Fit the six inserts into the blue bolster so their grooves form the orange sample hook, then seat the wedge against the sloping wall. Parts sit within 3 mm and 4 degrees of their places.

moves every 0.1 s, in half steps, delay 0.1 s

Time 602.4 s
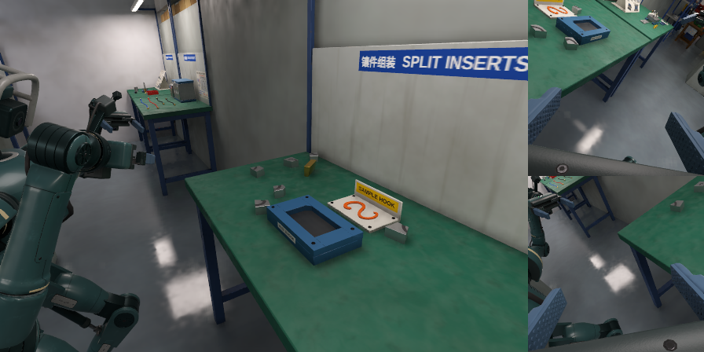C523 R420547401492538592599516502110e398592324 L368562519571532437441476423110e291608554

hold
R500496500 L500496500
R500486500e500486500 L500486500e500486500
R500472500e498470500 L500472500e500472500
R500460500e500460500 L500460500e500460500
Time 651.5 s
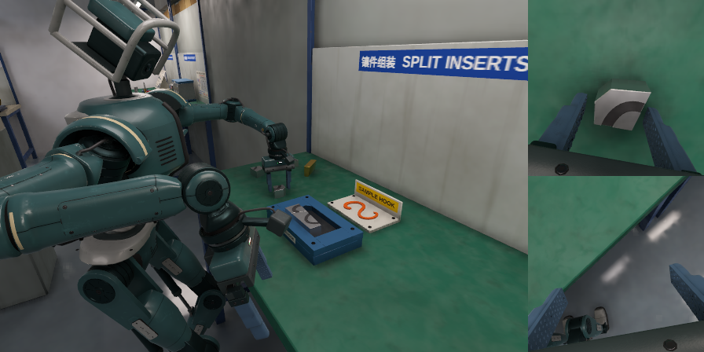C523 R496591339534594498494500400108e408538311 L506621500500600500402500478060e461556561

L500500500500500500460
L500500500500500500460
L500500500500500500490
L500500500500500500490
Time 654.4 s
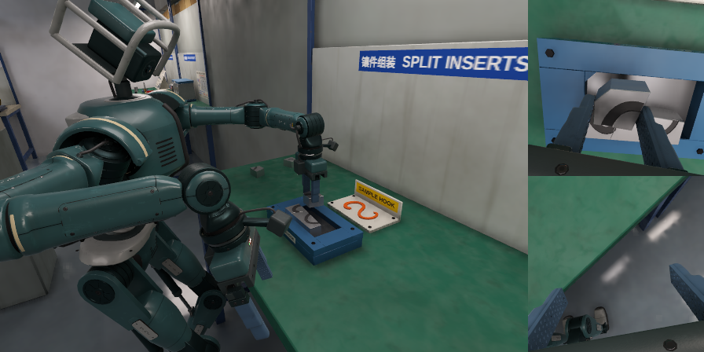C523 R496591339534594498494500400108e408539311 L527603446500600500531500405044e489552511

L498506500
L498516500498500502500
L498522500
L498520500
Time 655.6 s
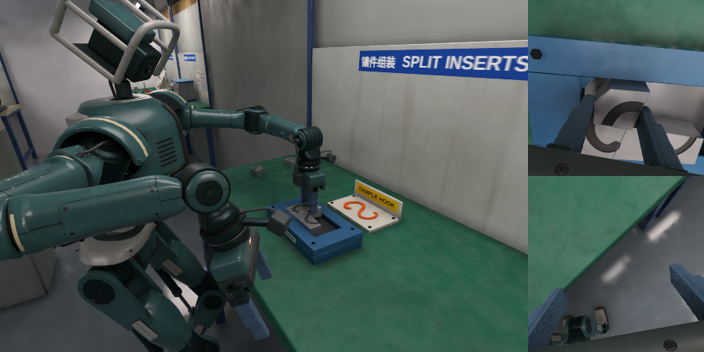C523 R496591339534594498494500400108e408539311 L525613447499600499531500405044e488557513

L491502520
L493500516
L495502509
L498506502
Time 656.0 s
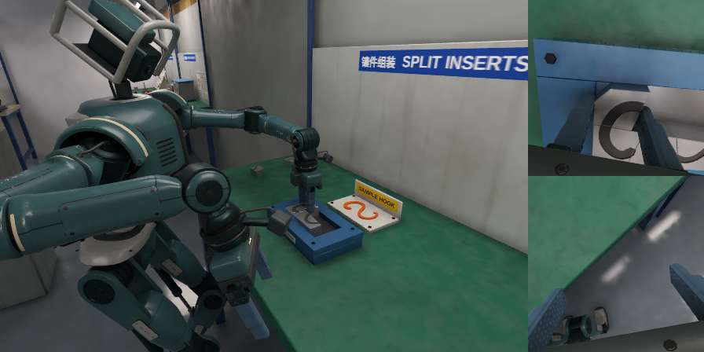C523 R496591339534594498494500400108e408539311 L524614450499600499531499405044e487558516

hold
hold
L498502502
L500502502502500500514
L500500502502500500510
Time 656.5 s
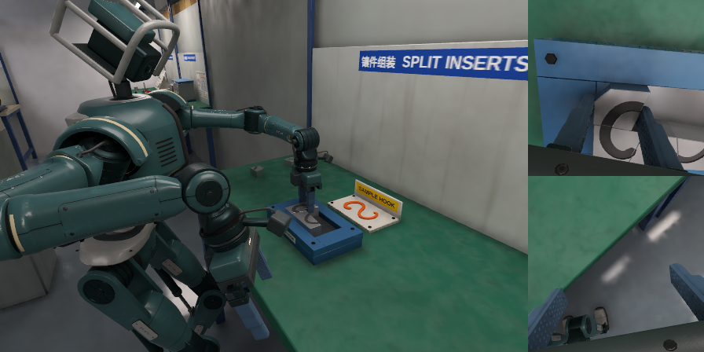C523 R496591339534594498494500400108e408539311 L524614450499600499531500405044e487558516

L500500502500500500500
hold
L500496500
L498468502
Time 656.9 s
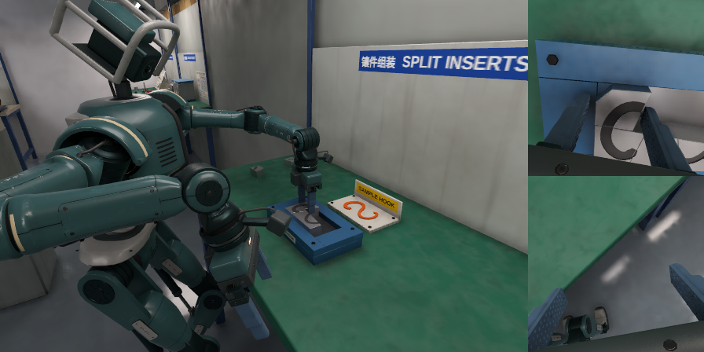C523 R496591339534594498494500400108e408539311 L524613450499600499531500405054e487558517

L495438507500498500503
L490424524500494498500
L482428548497492494503
L472456572496492489500
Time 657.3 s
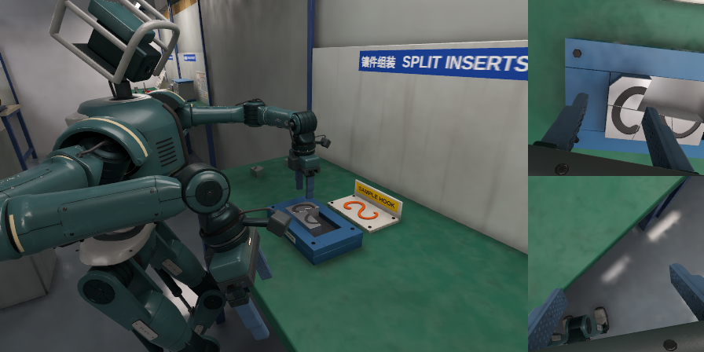C523 R496591339534594499494501400108e408539311 L522598456502600499534498406060e486551524

L467486589496494487500
L466500593495494483500
L466502593497494480505
L464500598499494480500
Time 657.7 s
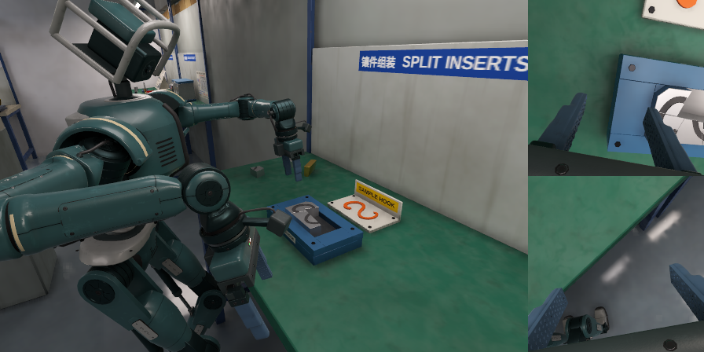C523 R496591339534594499494501400108e408539311 L516596474514599496538491408065e479551541

L466500597499492482503
L464500598502492486500e415494584
L462500598505492491500e415492570
L462500596508492497500e417490559
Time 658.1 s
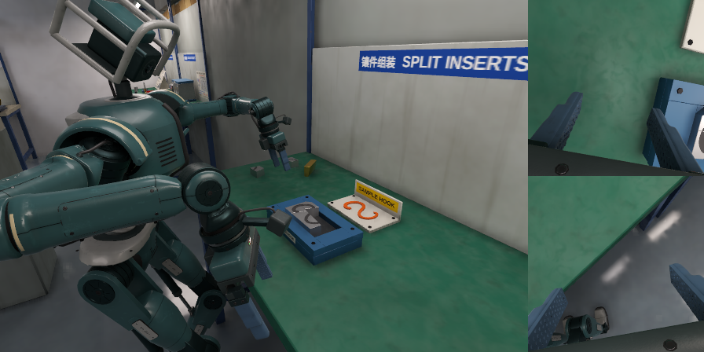C523 R496591339534594498494500400108e408538311 L507596498528596498542486411068e456551566

L462502598508492501505
L460500598505492507500
L458500599504492513500
L456504597503492518500
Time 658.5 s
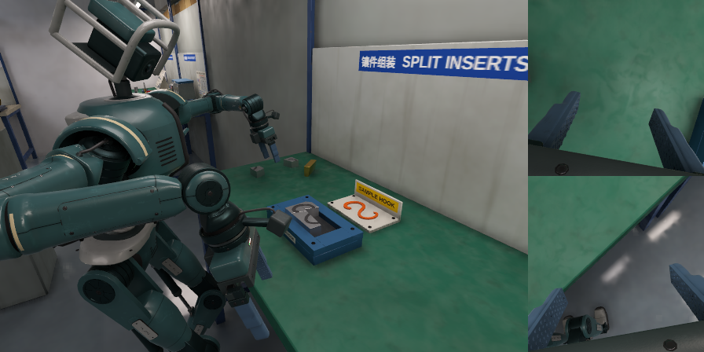C523 R496591339534594499494500400108e408538311 L500596518525597504547491412073e441549574

L456506597501492520505
L459520590498492521500
L460538586495492519500
L467554569495492517500
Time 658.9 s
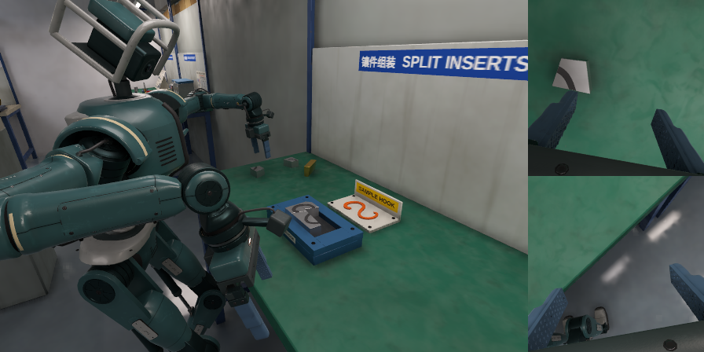C523 R496591339534594499494500400108e408538311 L490600538511599504553498415078e424548579

L474562551495492515503
L484554533496496511500
L491540520497498507500
L495520509
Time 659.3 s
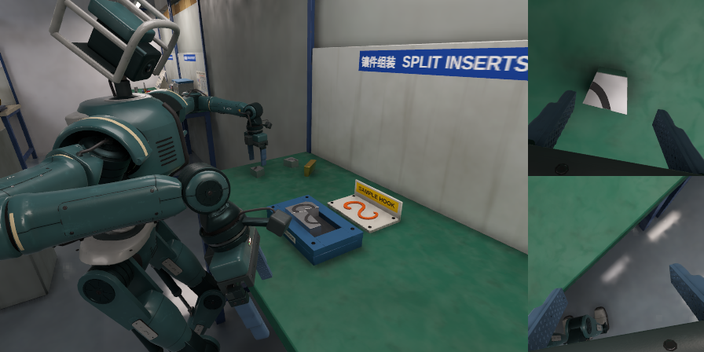C523 R496591339534594498494500400108e408538311 L485612549500600500557500418081e416548580

L498506502
hold
hold
hold
L506514511500500500493
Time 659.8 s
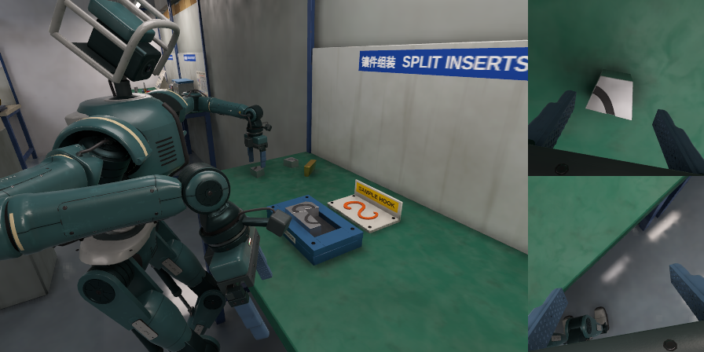C523 R496591339534594498494500400108e408538311 L485613549500600500557500418081e416548580

L509528519500500500486
L506536513
L501534504
L498520502
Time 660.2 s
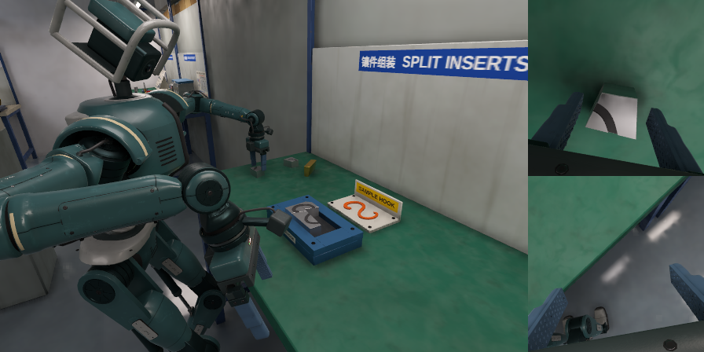C523 R496591339534594498494500400108e408538311 L486620552500600500557500418067e418549580

hold
L500500500
L500500500500500500460
L500500500500500500460
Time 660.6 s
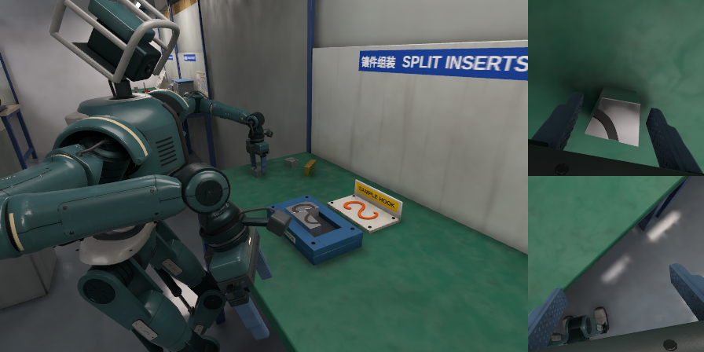C523 R496591339534594498494500400108e408538311 L486621552500600500557500418067e418549580

L500500500500498500460
L500500500500498500460
L500500500500500500460
L500500500500500500490
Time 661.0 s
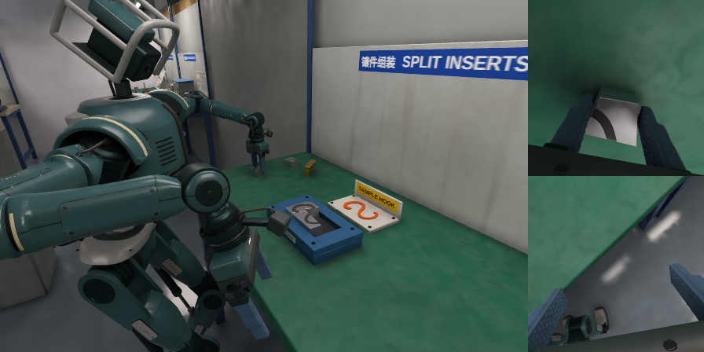C523 R496591339534594498494500400108e408538311 L486621552500600500558500418047e418549580

L500500500500500500490
L500500500500500500490
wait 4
L502466498
L503430491500502500500
L511406480502504498500
L518404462503504495500
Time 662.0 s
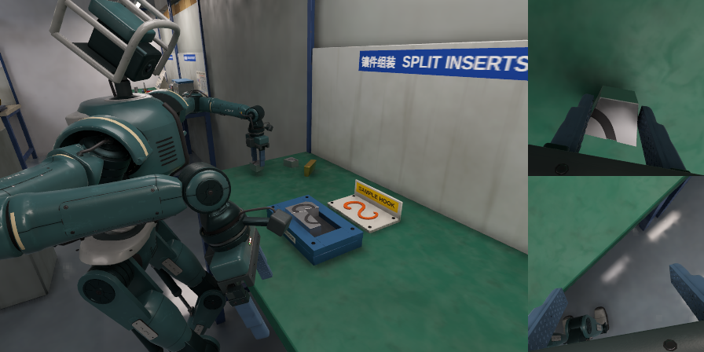C523 R496591339534594498494500400108e408538311 L487609550500600500556500417047e417548580

L531432436503504491500e544496496
L542470413504506487500e566500493
L546490403503506483500e578504482
L547496398503504481500
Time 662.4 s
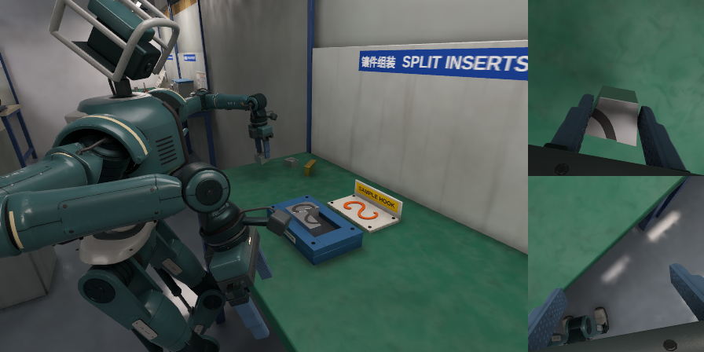C523 R496591339534594498494500400108e408538311 L494600535508600503553498415047e426548579

L547498398500504480500
L547498398499506480500
L547498398497506482500
L547498398493506483500e578508456
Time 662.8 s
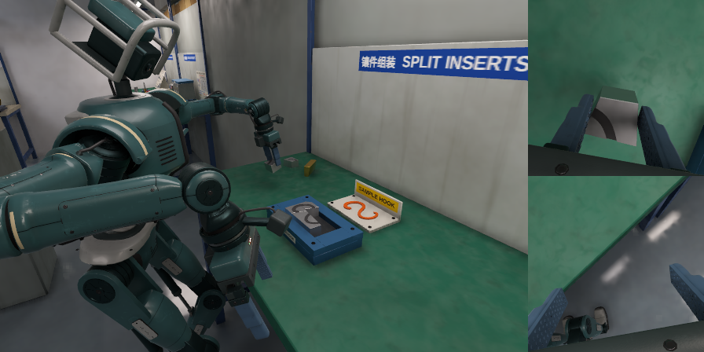C523 R496591339534594498494500400108e408538311 L504601513522597503550491414047e444551573

L545498397492506487500e576506450
L543498397492506491500e577506442
L543498397493506497500
L543498399494506501500
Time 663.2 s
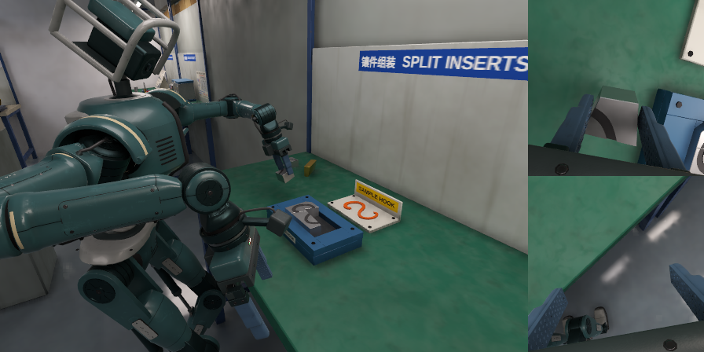C523 R496591339534594498494500400108e408538311 L515601487530595496545482412047e466553558

L541498399495504507500
L539500400496504513500
L539498400501506516500
L538498402503506518500
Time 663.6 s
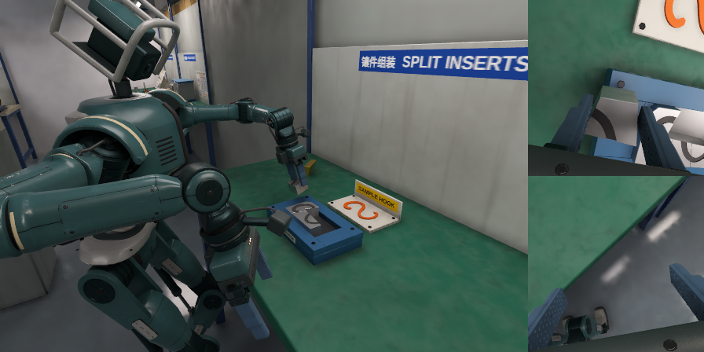C523 R496591339534594498494500400108e408538311 L523602467522597493543484411047e478555543

L536498404503504518500
L536498406505504517500
L534496417507504515500
L528496430506502513500
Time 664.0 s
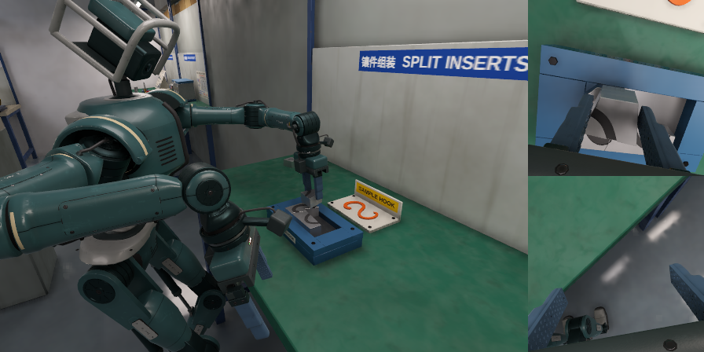C523 R496591339534594498494500400108e408538311 L530602446507600496541494409047e488553517

L520496452506502509500
L513496469503502506500
L506496487501500504500
hold
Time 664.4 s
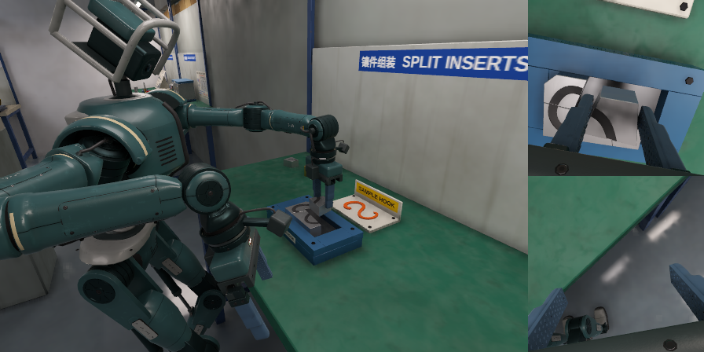C523 R496591339534594498494500400108e408538311 L534603436500600500540500408047e489551498

L500496500
hold
L500498500
L498508500
L496518501498500502500
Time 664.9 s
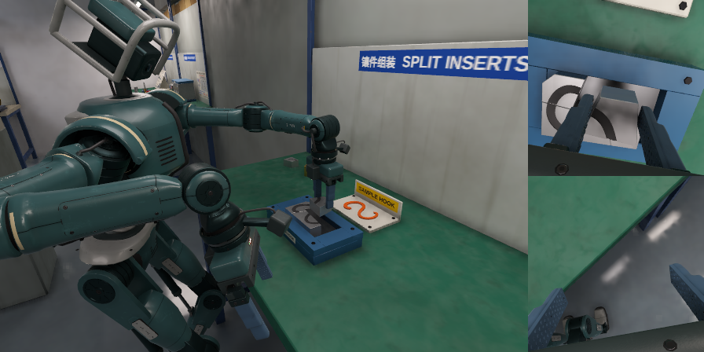C523 R496591339534594498494500400108e408538311 L534604436500600500540500409047e489552496

L498522500
L498520498
L495512497
L493506497
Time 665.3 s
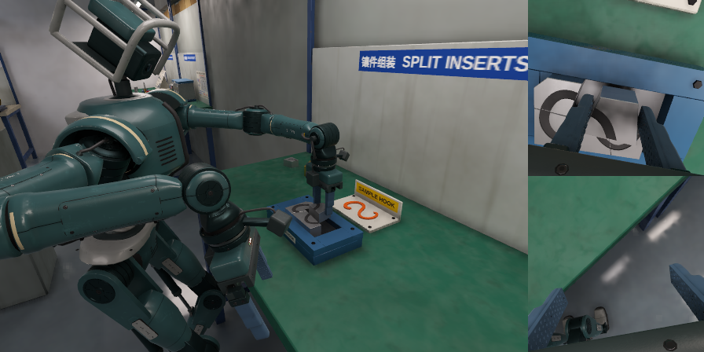C523 R496591339534594498494500400108e408538311 L533608435499600499541500409047e489554497

L496506499
L498508500
L498512498
L500518500
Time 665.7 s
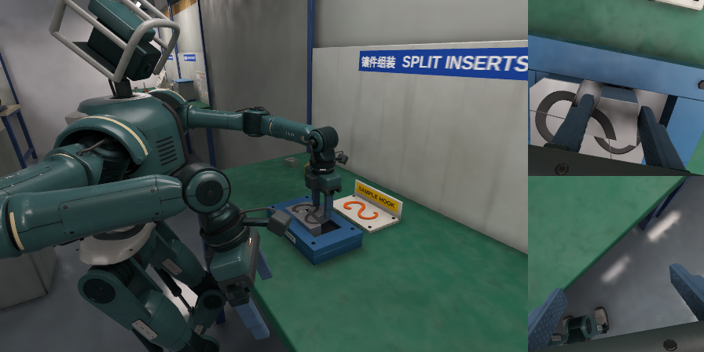C523 R496591339534594498494500400108e408538311 L533611435499600499541500409047e489555497

L500520500
L498516500
L498506500
hold
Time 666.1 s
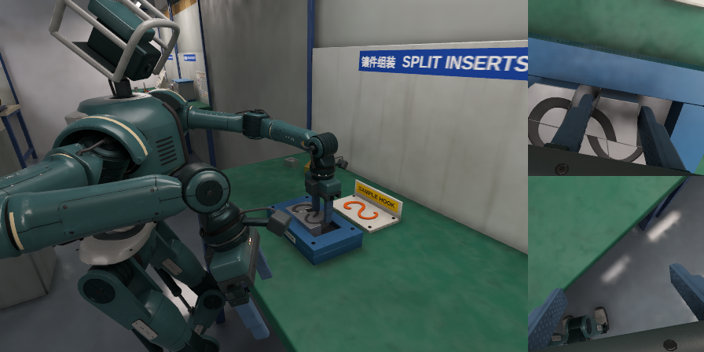C523 R496591339534594498494500400108e408538311 L533614435499600499541500409047e488557497

hold
L500502500
L500502500500500500514
L500500500500500500508
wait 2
